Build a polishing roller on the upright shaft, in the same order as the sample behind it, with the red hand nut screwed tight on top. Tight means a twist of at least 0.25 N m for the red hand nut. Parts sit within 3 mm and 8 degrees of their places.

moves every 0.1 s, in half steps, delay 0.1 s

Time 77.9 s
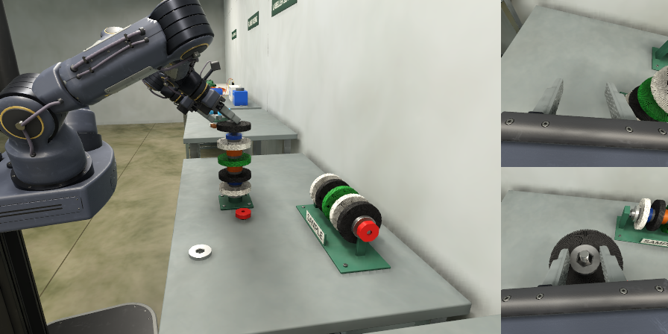C519 R489549498570565531541500409042e469489407 L465555540572564526534500406059e371486574

hold
hold
hold
R498498498500500500520
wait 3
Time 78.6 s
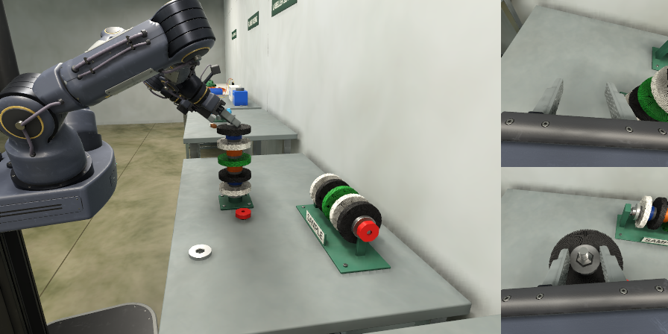C519 R489551498570565531541500409042e470490408 L465555540572564526534500406059e371486574

hold
hold
R487494492
R464488483
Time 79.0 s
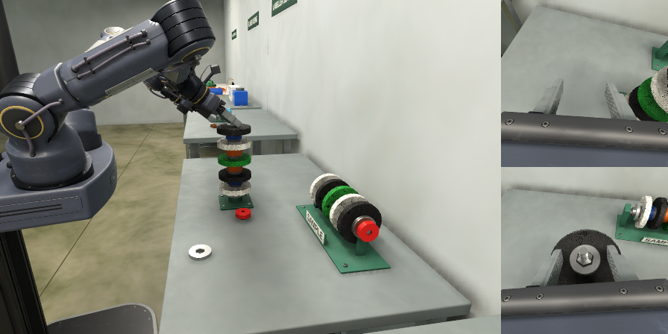C519 R489550498570565531541500409062e470490408 L465555540572564526534500406059e371486574

R440486466
R424490448
R426508430500506502514e492486481
R446532416499514504500e500504484
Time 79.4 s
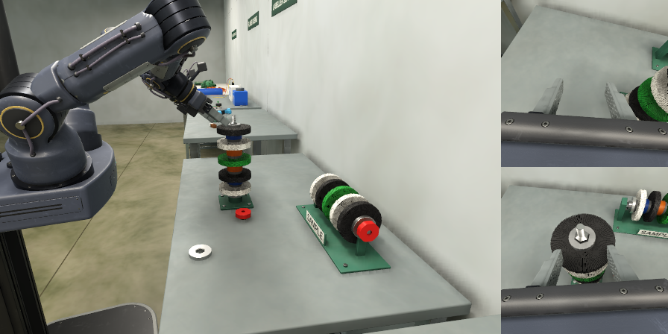C519 R478548491570564531541500409062e467485406 L465555540572564526534500406059e371486574

R471554414499520506500e508518485
R487568412497522506500e513528481
R497574413497520506500e515540478
R499576413499520506500
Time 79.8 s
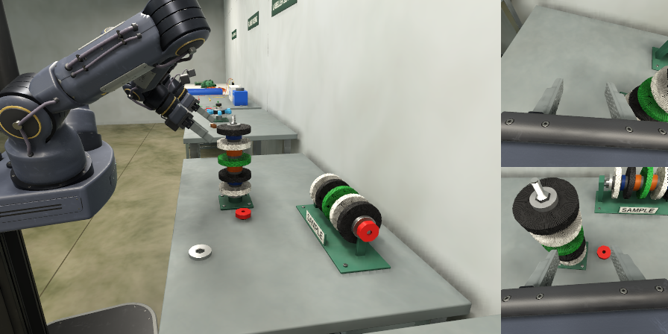C519 R470558474571567522529501404076e469488402 L465555540572564526534500406059e371486574

R501574415499520504500
R500574419499518504500
R501574417499518504500
R499574415499518506500
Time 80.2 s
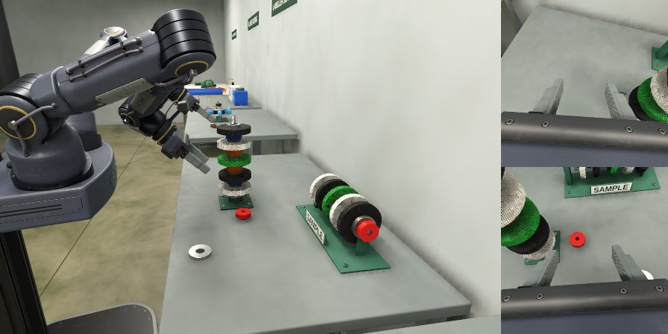C519 R470575456571569512515501401076e472498395 L465555540572564526534500406059e371486574

R499572417497518506500
R501574417497520504500
R501574417499520504500
R499574417499518504500
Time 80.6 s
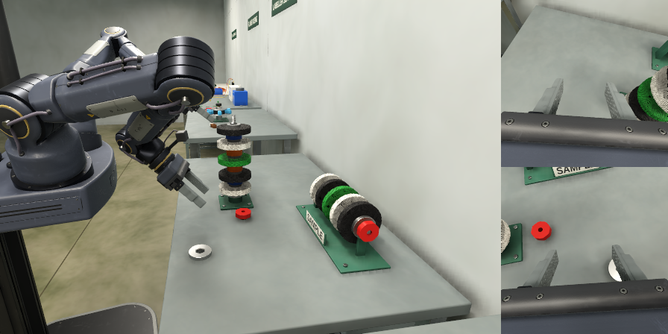C519 R471591438569572501501501400076e473509386 L465555540572564526534500406059e371486574

R497564427499516504500
R497550443499512504500
R499532464500508502500
R500512486
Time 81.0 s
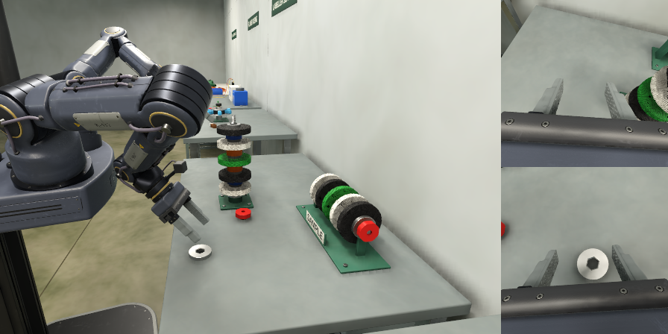C519 R471604424567574494490501400076e471519375 L465555540572564526534500406059e371486574

R498502498
R498498500
hold
hold
hold
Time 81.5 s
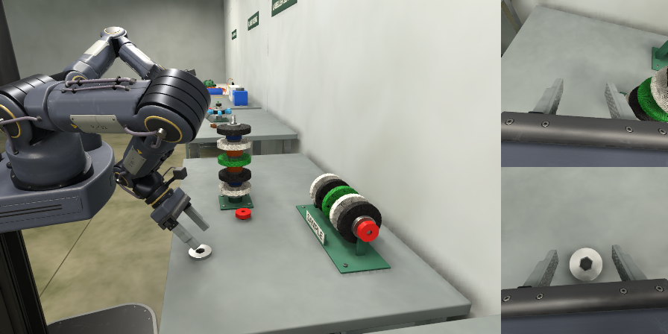C519 R471607421567574492488500401076e471520374 L465555540572564526534500406059e371486574

R500498502
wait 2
R498500500
hold
R498502500
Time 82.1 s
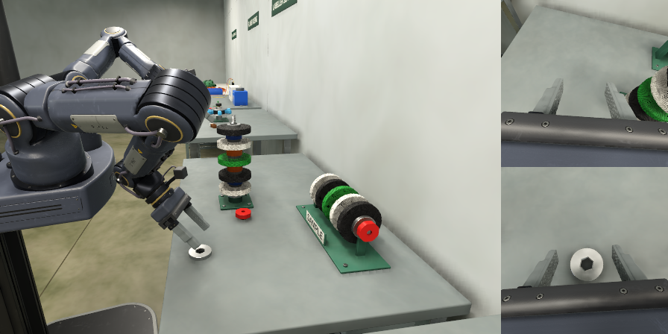C519 R471607421567574492488500401076e471520374 L465555540572564526534500406059e371486574

R498520498
R498540498
R498546498
R498540500
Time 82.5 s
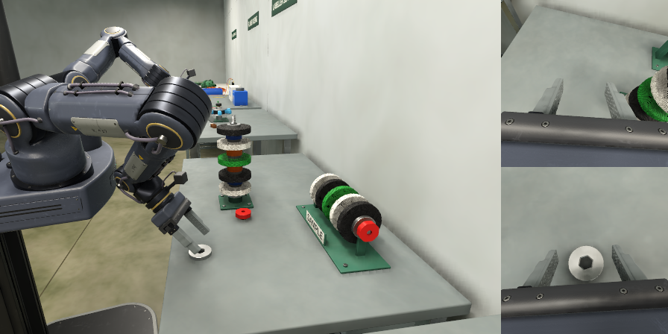C519 R471612421567574492488500401076e471524374 L465555540572564526534500406059e371486574

R498522500
hold
hold
R498498500500500502460
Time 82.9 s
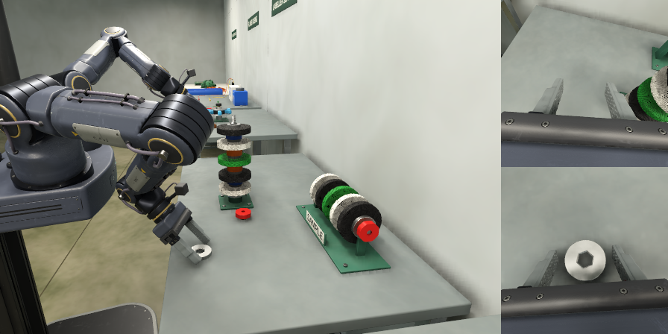C519 R471617421567574492488500401076e471529375 L465555540572564526534500406059e371486574

R498498500500500500460
R498498500500500500460
hold
R500500500500500500460
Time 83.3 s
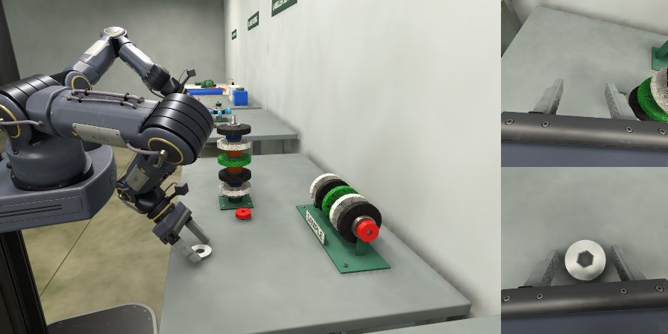C519 R471617421566574492488500401068e471529375 L465555540572564526534500406059e371486574

R500500500500500500460
R500494500500500500490
R500472502500500500490
R501446508500500500490
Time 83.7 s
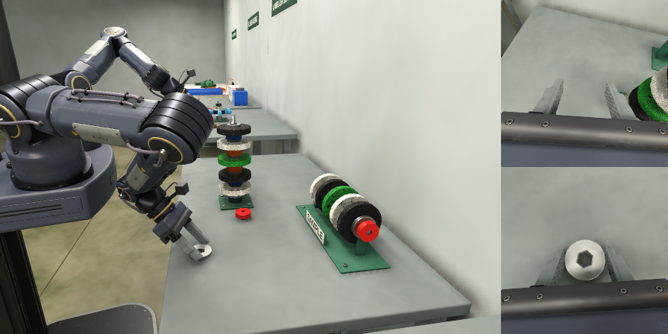C519 R471617421566575492488500401055e471529375 L465555540572564526534500406059e371486574

R505422525500496500500
R509406541500490498500
R511406554500486498500
R514408562500486500500
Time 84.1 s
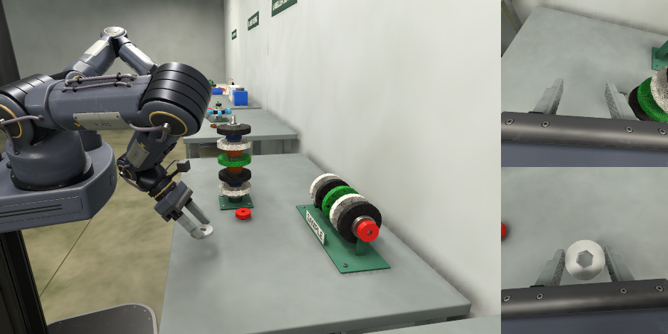C519 R472602426566575494491500400055e471515376 L465555540572564526534500406059e371486574

R514412564500486500500
R516412567500484500500
R516412567500484500500
R515412569500486498500e476432515
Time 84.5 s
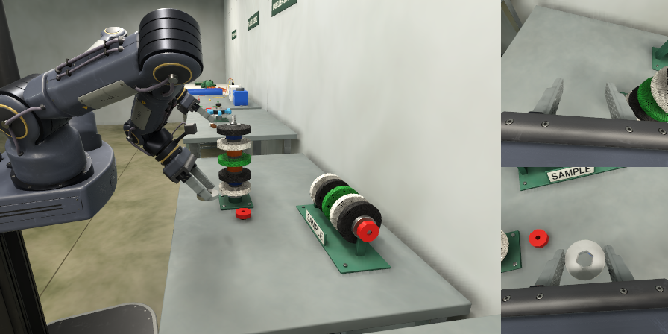C519 R475582440567575501502500400055e469496382 L465555540572564526534500406059e371486574

R514414566500486498500
R516412567500484500500
R514414564500486500500
R516412567502486500500
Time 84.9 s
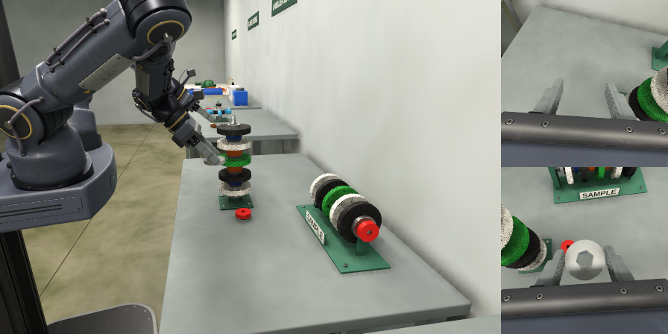C519 R479564454566574509513499401055e462482385 L465555540572564526534500406059e371486574

R516416567502484500500e483472510
R517416571500484498500e492482515
R518428579500484498500
R519440589500482500500
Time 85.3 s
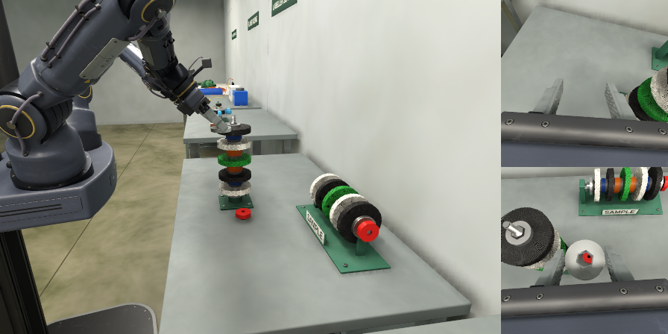C519 R482548468565575515523500403055e458474388 L465555540572564526534500406059e371486574

R522462598502482500500
R522484598502484498500
R517502583500486498500e528532562
R513510558500490498500
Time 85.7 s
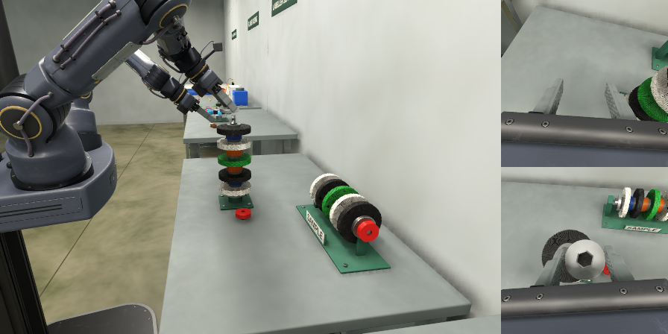C519 R487537490562575524536500407055e462476400 L465555540572564526534500406059e371486574

R506510529
hold
hold
R499498496
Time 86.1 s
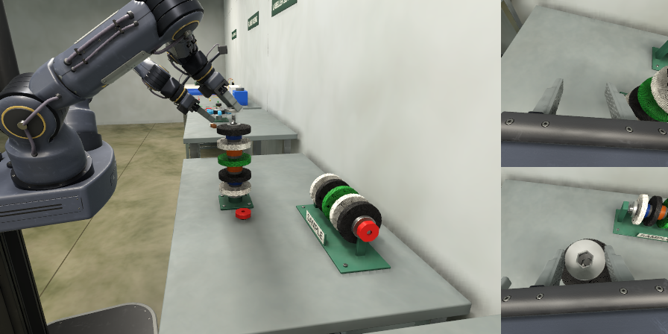C519 R489539499561574527541499409055e465480407 L465555540572564526534500406059e371486574

hold
hold
R499498496
hold
R499498496
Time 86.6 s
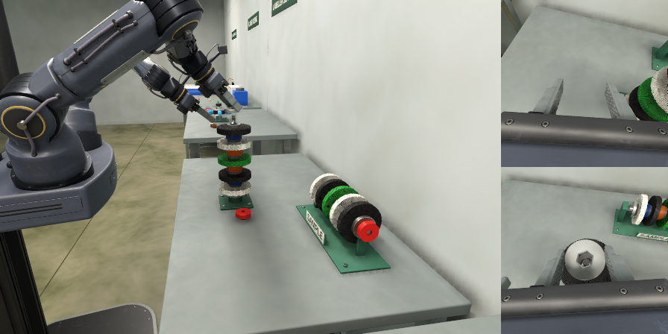C519 R489539498561574527540500409055e464480406 L465555540572564526534500406059e371486574

hold
hold
hold
R498512498
R498526498500502500500
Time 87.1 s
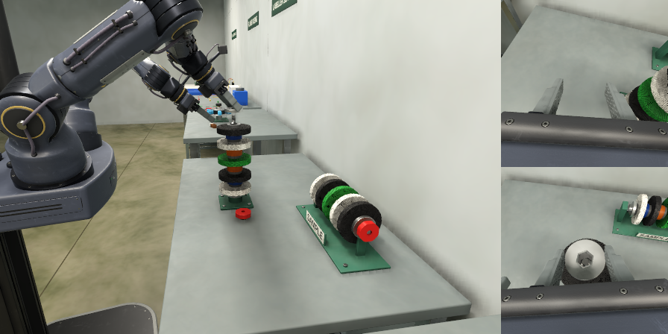C519 R489539498561574527540500409055e464480406 L465555540572564526534500406059e371486574

R498532498
R498530498
R498528498
R498526498
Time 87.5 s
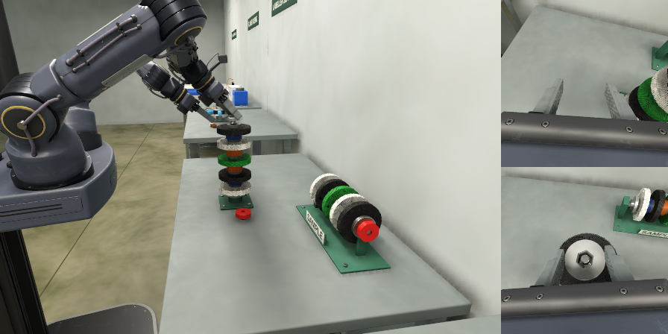C519 R489546498562574526540500408055e466482408 L465555540572564526534500406059e371486574

R498514498
hold
hold
R498500498500500500521
hold
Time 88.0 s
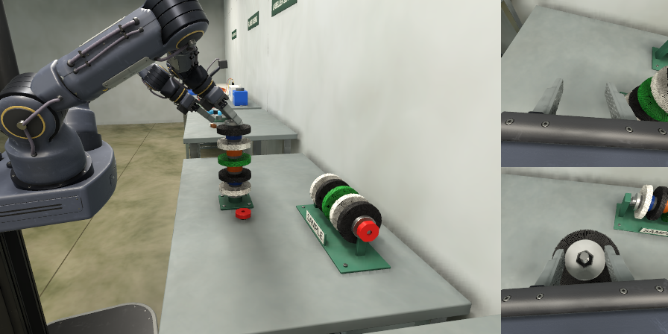C519 R489549498562574526540500408055e467484408 L465555540572564526534500406059e371486574

hold
hold
hold
hold
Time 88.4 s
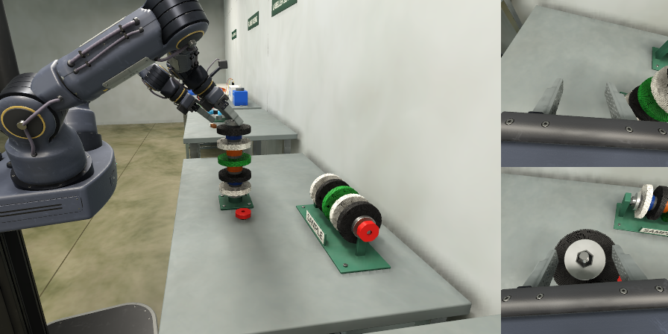C519 R489549498562574526540500408076e467484408 L465555540572564526534500406059e371486574

R487494492
R464486483
R442486466e488482480
R426490450e486478472
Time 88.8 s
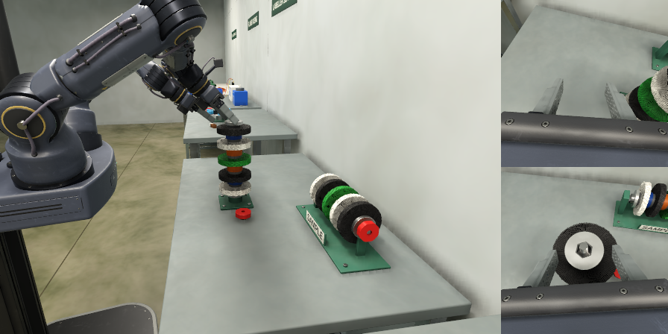C519 R484547496562574527540500408076e466482407 L465555540572564526534500406059e371486574

R432512435502498500491e489482460
R451536425502492498500e495496447
R476560422503488496500
R497572427503488494500
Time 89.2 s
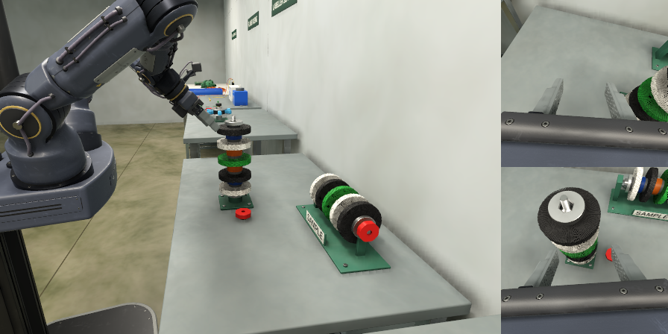C519 R472552482561573530544500410068e463479399 L465555540572564526534500406059e371486574

R512578437503488494500
R521584444503488496500e520562440
R526590453503488496500e524580443
R533590464503488494500
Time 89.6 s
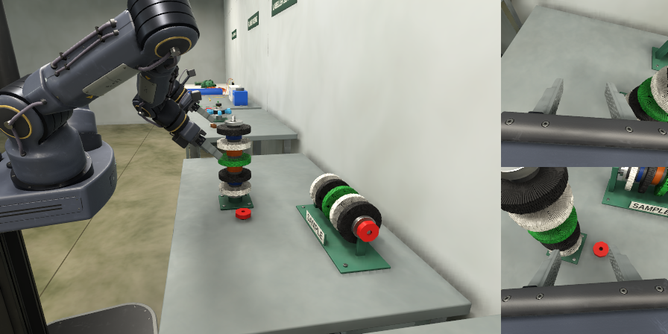C519 R475570469561570537551501414067e466488386 L465555540572564526534500406059e371486574

R543590477503488494500
R550590490503488494500
R554588503503488494500
R556582515503488494500
